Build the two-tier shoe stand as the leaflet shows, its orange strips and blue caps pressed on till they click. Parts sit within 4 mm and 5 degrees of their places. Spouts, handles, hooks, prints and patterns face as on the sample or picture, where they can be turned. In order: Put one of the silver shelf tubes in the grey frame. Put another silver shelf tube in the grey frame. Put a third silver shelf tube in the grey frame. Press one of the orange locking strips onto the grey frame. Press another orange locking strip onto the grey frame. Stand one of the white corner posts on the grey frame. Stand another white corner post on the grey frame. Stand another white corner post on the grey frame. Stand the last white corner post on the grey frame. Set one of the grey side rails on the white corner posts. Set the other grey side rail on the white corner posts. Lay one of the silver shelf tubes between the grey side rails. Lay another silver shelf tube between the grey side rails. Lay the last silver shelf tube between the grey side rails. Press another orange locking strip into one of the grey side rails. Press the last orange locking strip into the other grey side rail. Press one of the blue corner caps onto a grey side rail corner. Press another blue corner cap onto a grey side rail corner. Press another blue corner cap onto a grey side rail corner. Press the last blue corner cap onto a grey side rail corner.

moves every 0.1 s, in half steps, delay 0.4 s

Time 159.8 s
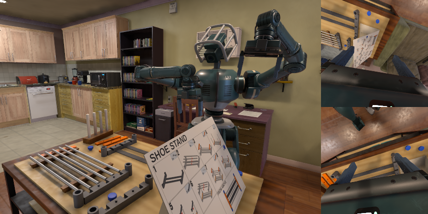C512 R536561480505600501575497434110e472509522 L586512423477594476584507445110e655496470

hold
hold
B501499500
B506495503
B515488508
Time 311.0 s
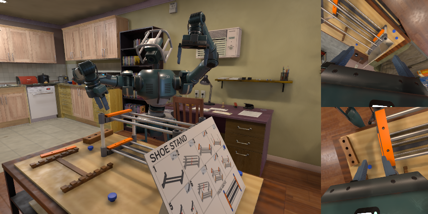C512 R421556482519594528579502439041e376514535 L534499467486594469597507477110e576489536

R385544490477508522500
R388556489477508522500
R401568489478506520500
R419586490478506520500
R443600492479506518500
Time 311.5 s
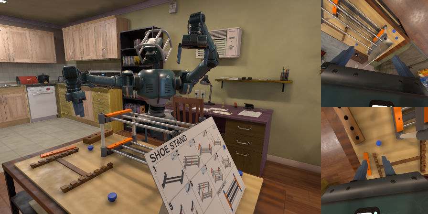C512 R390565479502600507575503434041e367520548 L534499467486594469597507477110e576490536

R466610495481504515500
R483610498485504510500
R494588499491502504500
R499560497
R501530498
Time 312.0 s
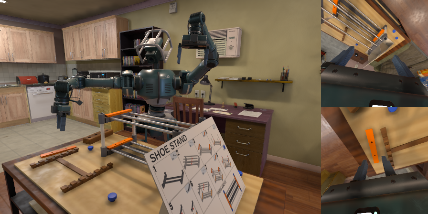C512 R369587477486598489571502430041e363527557 L534499467486594469597507477110e576490536

hold
hold
hold
hold
R498512499e500496491
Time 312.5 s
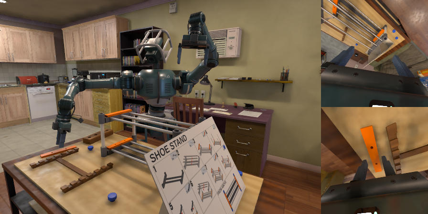C512 R368603476483597483571500429041e363529556 L534499467486594469597507477110e576490536

R496524495e502496488
R494530494499500502500e503500486
R496526495e502504488
R496518498
R498510499
R498506499
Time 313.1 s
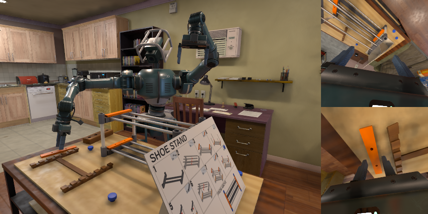C512 R367607476483597483571500429041e364529554 L534499467486594469597507477110e576489536

hold
hold
R500500500500500500460
hold
hold
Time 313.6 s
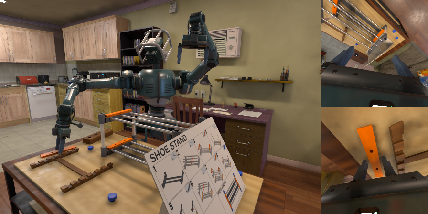C512 R366610475482597483571500429041e364529553 L534499467486594469597507477110e576490536

hold
hold
hold
hold
hold
R502482501
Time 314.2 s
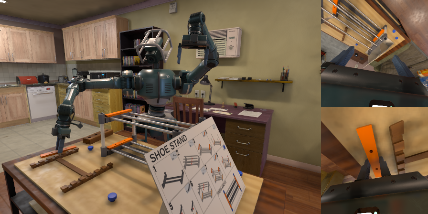C512 R366610475482597483571500429026e364529553 L534499467486594469597507477110e576490536

R502464501
R500446500
R500436500
R502410496500502500500
R506386497
R515374497
R531376494502504501500
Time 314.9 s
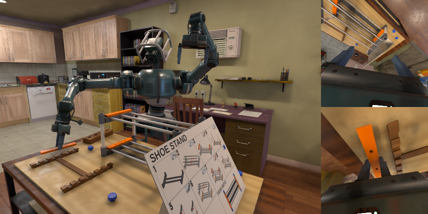C512 R366602475482597483571500429026e363528556 L534499467486594469597507477110e576490536

R553388486e514470471
R575402479500504500500e520462454
R593420476500504500500e527464446
R605436475e534460441
R614446471500502500500
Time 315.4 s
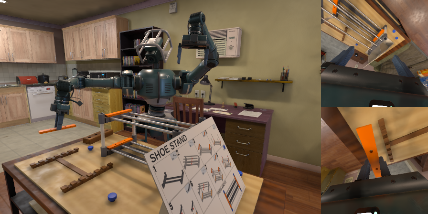C512 R371573474482597483569501427026e364523555 L534499467486594469597507477110e576490536

R617452470500504500500
R618460471
R619464469500504500500
R619466469
R622468469498502499500
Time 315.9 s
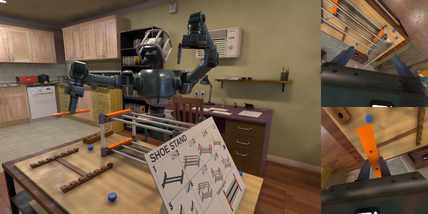C512 R397554467481597484567501426026e373513540 L534499467486594469597507477110e576490536

R624470470498502499500
R622472469500502500500e595466447
R619478469500502500500
R611484472
R581504481
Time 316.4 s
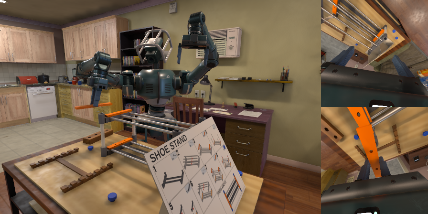C512 R427545460480597484564501423026e393505523 L534499467486594469597507477110e576490536

R548520487
R516518495
hold
R498500499
hold
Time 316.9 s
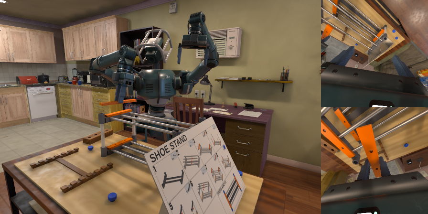C512 R454542453479597485563501423026e413502514 L534499467486594469597507477110e576490536

B501500501
B505504506
B514511516
B525520528
B533527537
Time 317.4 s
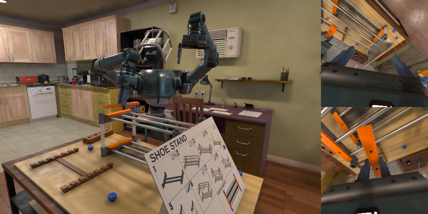C512 R455544453480597484563501423026e413502513 L534499467486594469597507478110e576490536

B539533544
B542535547
B541534547
B538532544
B531526536
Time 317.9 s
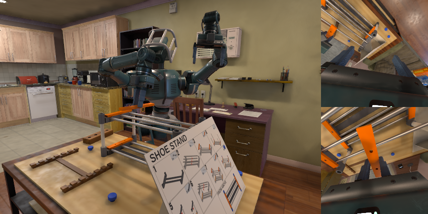C512 R483544439481597482571501430026e435502495 L560499461490594468599507488110e595490534

B524520527
R496498503 B514511516
hold
hold
hold
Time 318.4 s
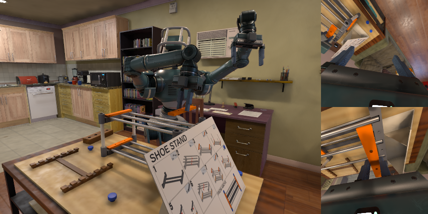C512 R525544424484597480580501441026e470502472 L598499457494594467600507502110e621490534

hold
hold
hold
hold
hold
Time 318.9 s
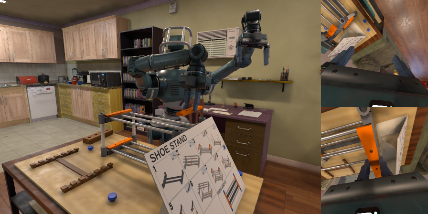C512 R527544423484597479581501441026e471502471 L600499457494594467600507503110e623490534

hold
R500526500
R502552501
R503564499502500501500
R503554499
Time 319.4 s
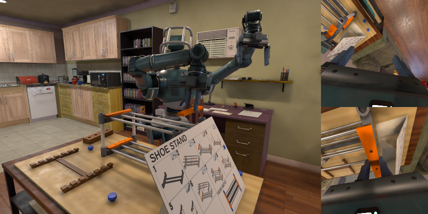C512 R527544423484597480581501441026e472502471 L600499457494594467600507503110e623490534

R500532500
hold
R500500500
hold
R500502500
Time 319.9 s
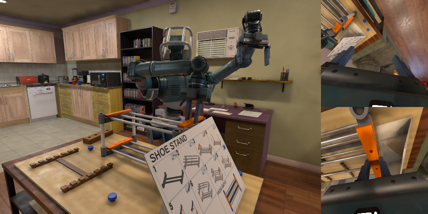C512 R528556423484597480581502442026e471507469 L600499457494594467600507503110e623490534

R500510500
R500516500
R500520500
R499520502
R499528502
R498534499
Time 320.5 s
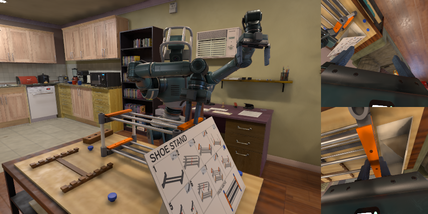C512 R528557423484597480581501441026e470508469 L600499457494594467600507503110e623490534

R498540499
R498550499
R498552499
R496548498
R496522498
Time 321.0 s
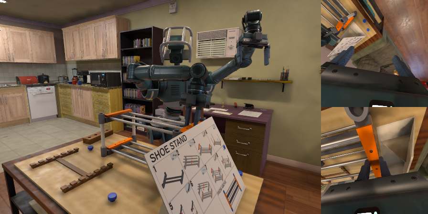C512 R528561423485596479581500441026e470510469 L600499458494594467600507503110e623490534

R496500498
R496494498
hold
hold
hold
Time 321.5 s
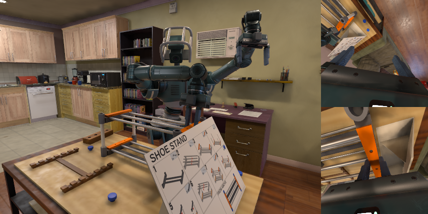C512 R528561424484597480581501441026e470510469 L600499457494594467600507503110e623490534

hold
R500498500
R499500502500500500514
hold
hold
hold
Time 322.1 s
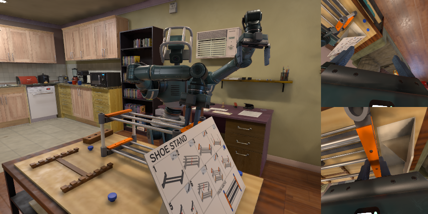C512 R528561423484597480581501442026e470510469 L600499457494594467600507503110e623490534

R502498501 L500498500
R504476505 L500486500
R511448508 L500474500
R522430514497494501500 L500470500
R539432521495488502500 L500474500
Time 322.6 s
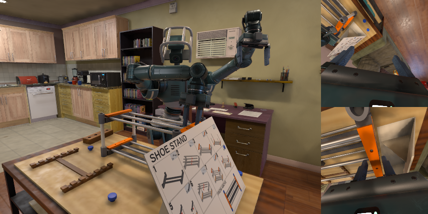C512 R528561424484597480581501442040e470510469 L600499457494594467600507503110e623490534

R570456531490482501500 L500484500
R596486541488478500500
R609514546486474501500e567490507
R608534545485472503500
R589558537482472504500
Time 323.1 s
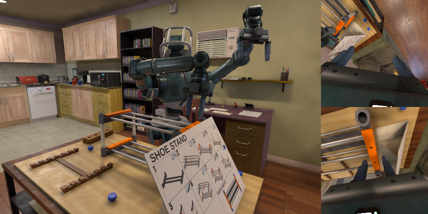C512 R534547427485596477584500446040e476503471 L600493457494594467600507503110e618486534

R573580529482472504500
R549600518482470504500
R531612510483472507500
R514618503485474507500
R509622500485476507500
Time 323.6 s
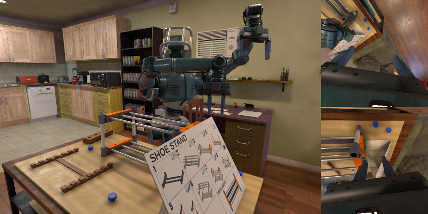C512 R559555438490591461595497468040e492505472 L600493457494594467600507503110e618486534

R504618497485480506500
R501610498488484505500
R500588500494490503500
R500558500
R500528500
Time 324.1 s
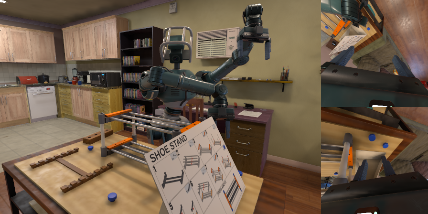C512 R565584440496584446600500491040e496517470 L600493457494594467600507503110e618486534

R500510500
hold
hold
R500510491
R500520484
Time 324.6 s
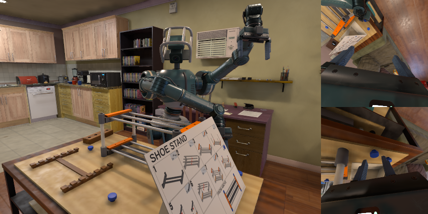C512 R565601440497582443600501497040e499525470 L600493457494594467600507503110e618486534

R499526481
R500524484
R500518487
R499512493
hold
hold
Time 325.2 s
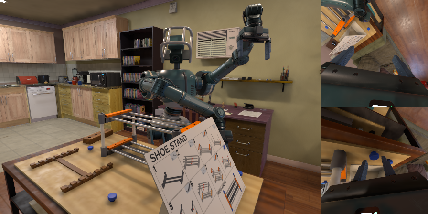C512 R565605437497582443600501497040e499528470 L600493457494594467600507503110e618486534

R501500498500500500460
hold
R500500500
hold
hold
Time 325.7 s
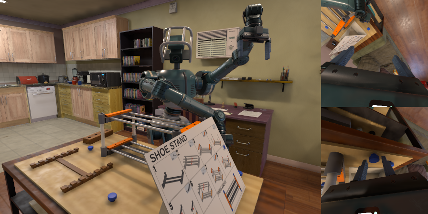C512 R565607436498582443600501497040e500529470 L600493457494594467600507503110e618486534

hold
R500482500
R500464500
R500450500
R500442500500504500500
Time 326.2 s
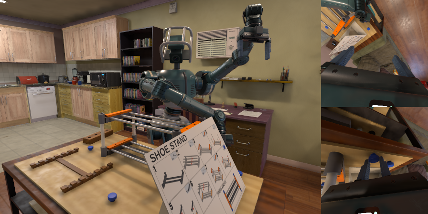C512 R566607435497582443600501497027e500529470 L600493457494594467600507503110e618486534

R498418499500508500500
R497396501500510500500
R496384500502512501500
R495384502502514501500
R488386505500516500500
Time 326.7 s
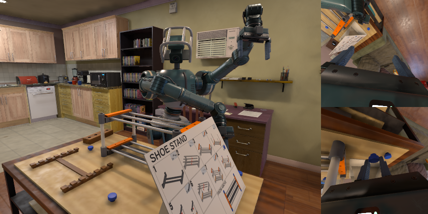C512 R565593435496582443600501495027e497521469 L600493457494594467600507503110e618486534

R480390507500516500500
R462396516500516500500
R444408524499514502500
R424428531499512502500
R417452535499510502500
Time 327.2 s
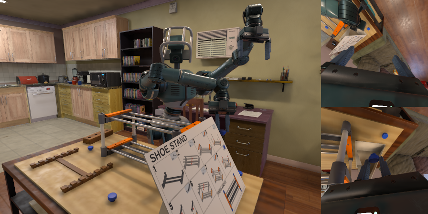C512 R563564436489582444598501482027e495506472 L600493457494594467600507503110e618486534

R435486526502506501500
R462512516502504501500
R485518506
hold
hold
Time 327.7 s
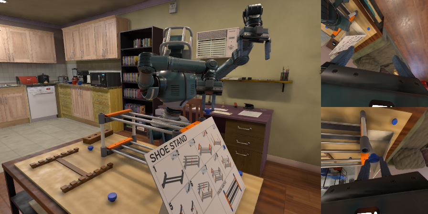C512 R546548443484582445596501473027e480497473 L600493457494594467600507503110e618486534

hold
R498510499e499496502
R498518499
R499520502
R500522500
R500530500
